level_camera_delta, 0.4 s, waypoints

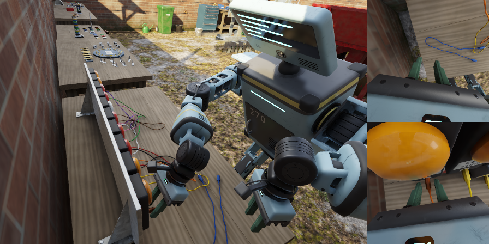R -44 550 334, -50 83 -26, -46 0 89, 32. L 216 459 262, -9 100 -1, -5 0 100, 32. Base. Camera 686, 5 57 82, 100 -9 0

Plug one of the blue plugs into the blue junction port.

R581427571496532485500 L500500500 B500500500
